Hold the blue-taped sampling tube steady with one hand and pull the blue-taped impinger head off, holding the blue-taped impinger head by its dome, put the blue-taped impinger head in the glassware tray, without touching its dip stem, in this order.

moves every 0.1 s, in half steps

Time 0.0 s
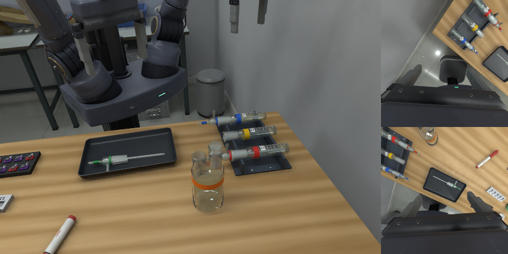C535 R462549382500600500425500434110e399494428 L541552450500600500425500434110e508493521

R499498503500500500496 L498498501500500500497
R509502509500496500500 L500506496501496502500
R525510521500488500489 L502516487503490505490
R546522534500480500500 L507532476503480510500
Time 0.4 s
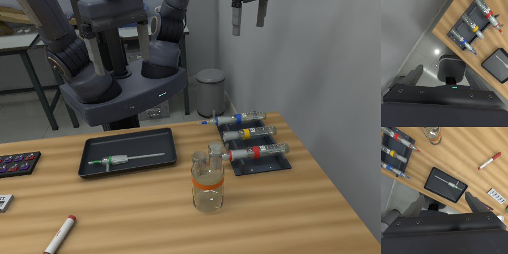C535 R466551384500600500429500430099e400494427 L541554447497600501429499430100e509494519

R564530547500472500492 L510546465504472511490
R574536556500468500500 L511554458505468513500
R575538557499466498493 L509556458506466515494
R572540556499466498500 L507556459504466516500
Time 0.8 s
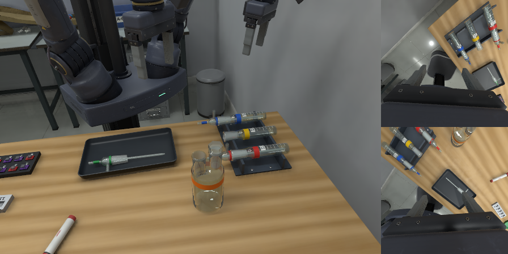C535 R482559396500600500448500415084e408495425 L544566438486599504448496415087e514500507

R571542555500466500492 L506556460503468514493
R571546555500466500500 L505558463506468515500
R573552554500466500493 L503562464506466515493
R565556549500466500500 L502560467503466514500
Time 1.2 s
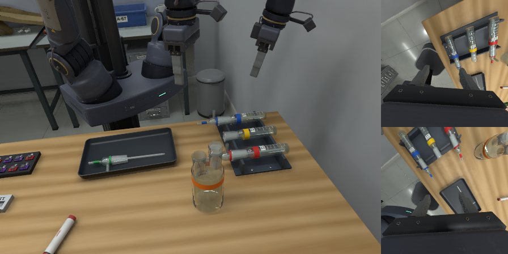C535 R497569406499600500470500404069e420499424 L545579430474597503471495405073e520508496

R564560550501466497492 L499562469503466514494
R559566545501466497500 L495564471504466516500
R552572540499466498493 L493566474506468515493
R543578533500468500500 L491566480505468513500
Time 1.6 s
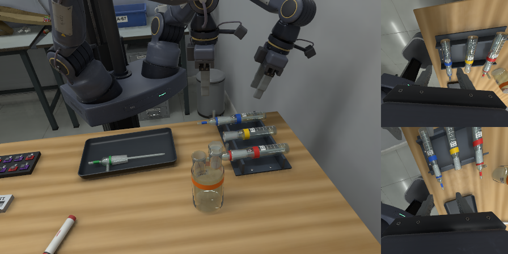C535 R509584416500600500496500400054e432505422 L544593424463593499495497400060e524516489

R532584526500468500500 L487564484505468513500
R518570515499474498500 L488552491504474511500
R507550508499482498500 L491534496502482508500
R501526502 L493516499500492504500
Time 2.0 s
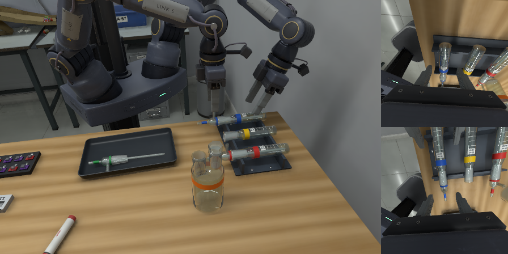C535 R513598418500600500512500401054e440510420 L542603422457590495512500401060e527521487

R498510501500496500497 L496506500498496501497
L498500501500500500497
hold
L498498501
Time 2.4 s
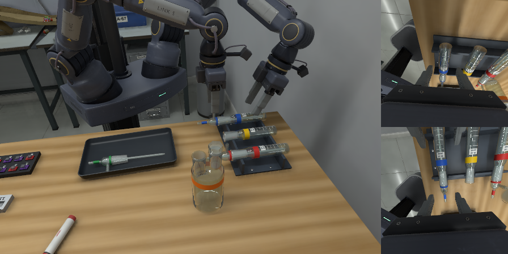C535 R513599418500600500513500401051e440511420 L542604422456590495513500401057e528522487

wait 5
R496498502 L496498502
hold
L496496502
hold
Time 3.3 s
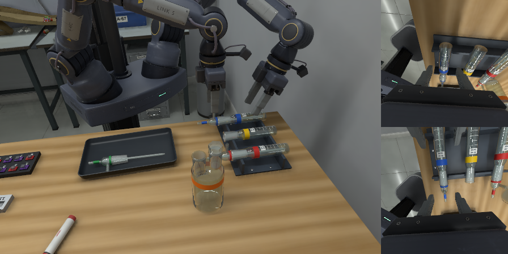C535 R513599419500600500513500401051e440511420 L542604422457590495513500401057e528522487

hold
R497510499 L496514502
R497526499 L492528502
R497544499 L489542501
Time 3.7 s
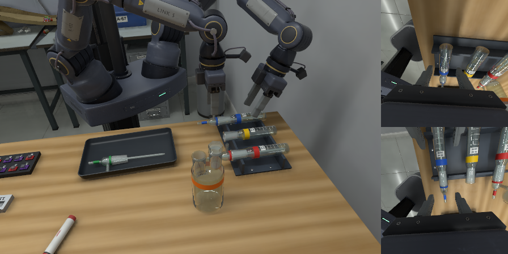C535 R513601418500600500513500401051e441512420 L541606422456590495513500401057e528522486

R498552501 L488546500
R498550501 L491536500
R499540503 L494520501500498500460
R498526501 L496508500499498498460
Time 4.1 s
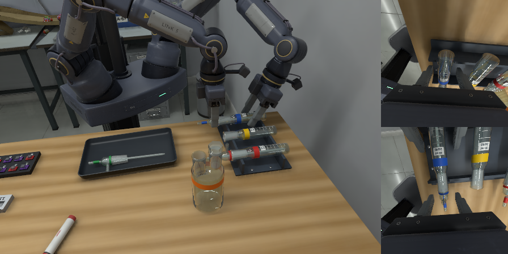C535 R513612418500600500513500401051e444515418 L540614422456590495513500401057e529525485

R498514501 L496502502499500498460
R497506499
hold
L498498501500500500460
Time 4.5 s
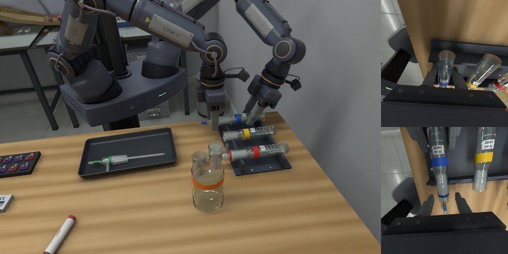C535 R513614418500600500513500401051e445516418 L540615422457590494513500401031e529524485

R498498501500500500460 L498498501500500500469
R499498503500500500460
R499498503500500500460
hold
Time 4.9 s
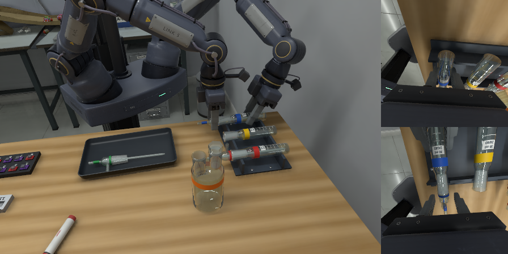C535 R513614418500600500513500401038e445516418 L540615422457590494513500401029e529524485

R498498501499500498460
R498498501499500498469
R497498499500500500500 L498500501
hold
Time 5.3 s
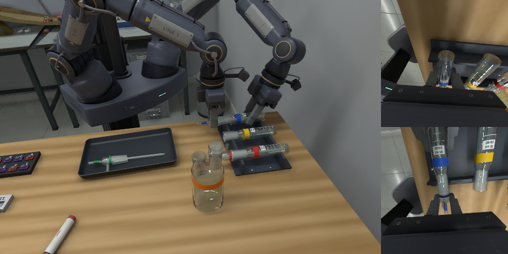C535 R513614418500600500513500401023e445516418 L540615422457590494513500401029e529524485

hold
L498500501500500500500
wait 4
R495500498
R490500499
R483500498
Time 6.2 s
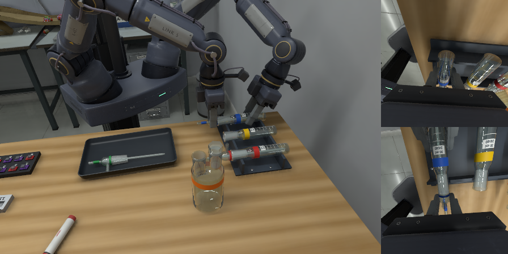C535 R512614418500600500513500401023e445516418 L539615422457590494513500401029e529525485

R476500497e483496489
R470498496
R459498495
R443498492
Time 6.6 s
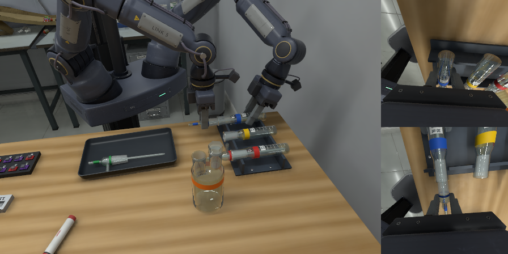C535 R505614417500600500513500401023e440514416 L540615422457590494513500401029e529525485

R430498493
R416498491
R402498487
R395498487
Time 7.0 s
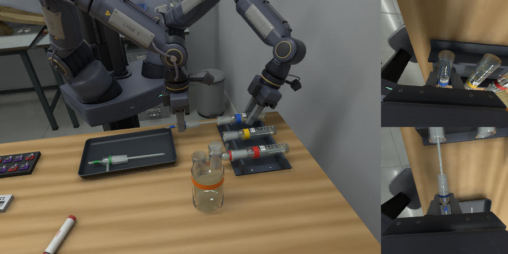C535 R486614415500600500513500401023e427507415 L540615422457590494513500401029e529525485

R398498488
R398498485
R399496482500498500500 L498498501500500500527
R399496478
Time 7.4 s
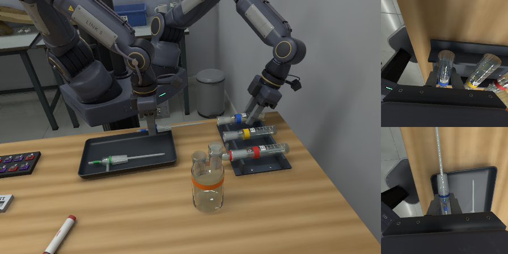C535 R465613411500600500514500401023e411501417 L540615422457590495513500401029e529525485

R401496472500496500500
R404498466
R406498462501498502500
R421498463501498502500
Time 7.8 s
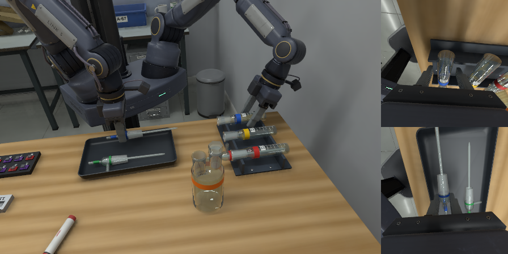C535 R445613404500600500516500401023e395497421 L539614422457590494513500401056e529525485

R436498471
R456500478498498501500
R472500486
R487498493
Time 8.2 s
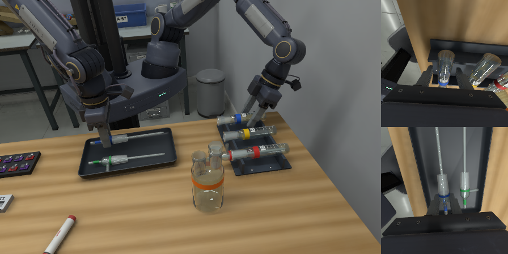C535 R437613399500600500517500401023e390497423 L539615422457590494513500401056e529525485

hold
hold
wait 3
R502500504
hold
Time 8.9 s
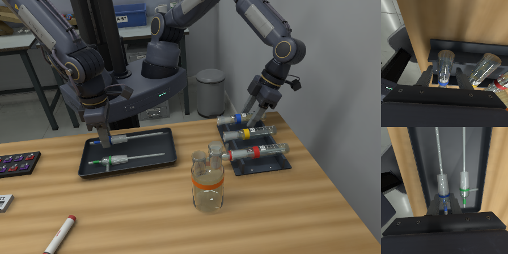C535 R437613399500600500517500401023e390496423 L539614422457590494513500401056e529525485

hold
hold
R499506503 L506474503
R500516504499500503500 L511448503
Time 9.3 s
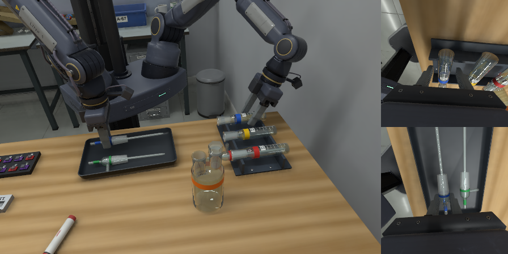C535 R437615399500600500517500401023e390497423 L540611422457590494513500401056e529524485

R500524504500500504500 L518418504
R499528503498502505500 L521406505
R498522501 L516420505
R498514501 L509446504
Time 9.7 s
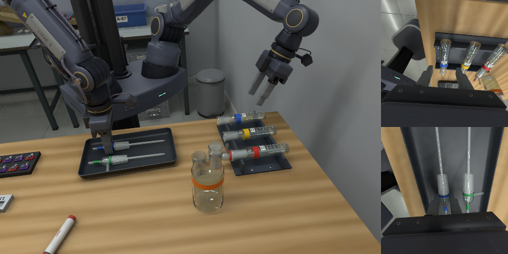C535 R437620400497600499516500401023e394499419 L544594423457590494513500401056e527520488

L505474504
hold
R501498502
hold
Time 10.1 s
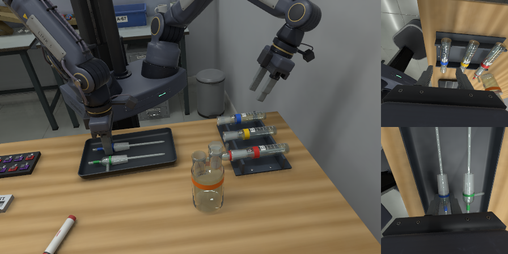C535 R437620399497600499516500401023e395499418 L545593423457590494513500401056e527519488

hold
hold
R498500501501500502516
hold
hold
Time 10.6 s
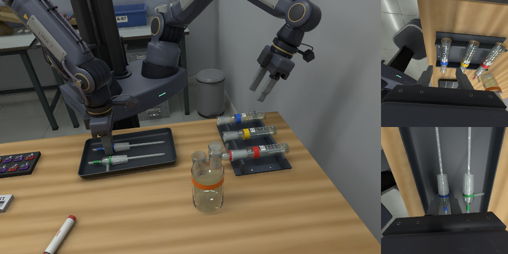C535 R437620399496600500516500401030e395499418 L545593423457590494513500401056e527519488

hold
R499498503
hold
R499490503
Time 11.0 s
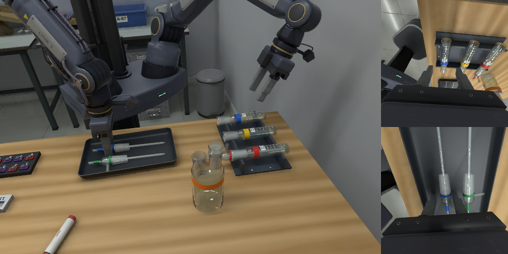C535 R437620400496600500516500401039e395499418 L545593423457590494513500401056e527519488

R498478501
R498454501
R501426502
R501408502
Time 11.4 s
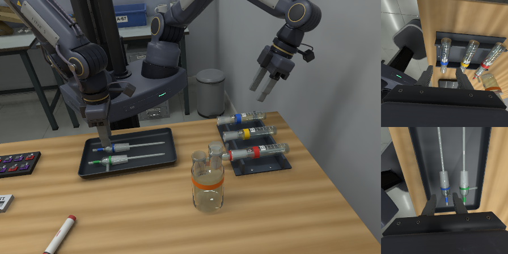C535 R437608400496600499516500401039e390496424 L545593423457590494513500401056e527519488

R501404502
R498420501500500500540
R498442501500500500540
R498466501500500500540
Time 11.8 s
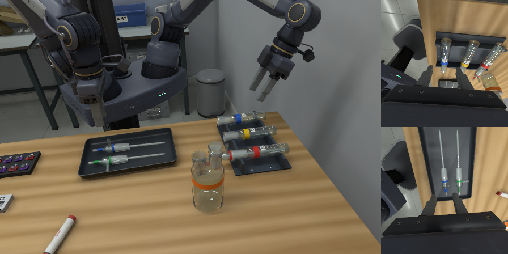C535 R437593399496600499516500401041e383492435 L545593423457590494513500401056e527519488

R501486502500500500540
R501496502500500500532
hold
R498500501
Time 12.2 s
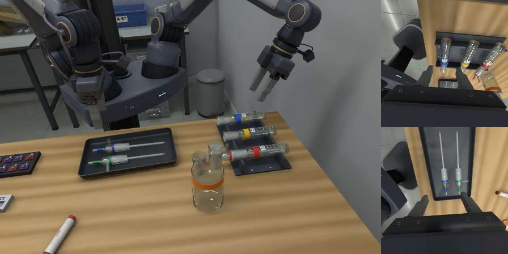C535 R437593400496600499516500401080e383492436 L545593423457590494513500401056e527519488

hold
hold
hold
hold
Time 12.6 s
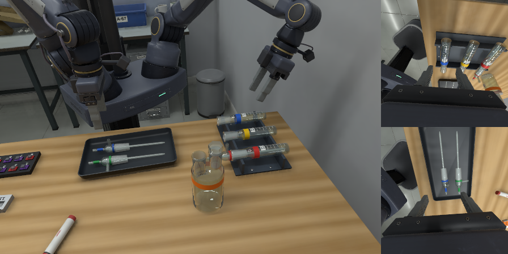C535 R437593399496600499516500401080e383492435 L545593423457590494513500401056e527519488

hold
hold
hold
hold
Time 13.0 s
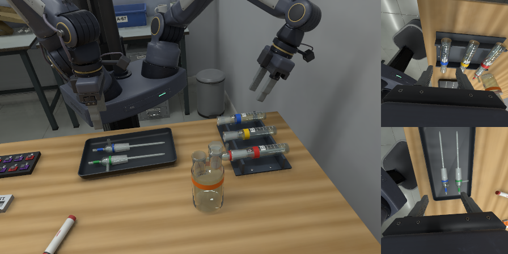C535 R437593399496600499516500401080e383492435 L545593423457590494513500401056e527519488

done
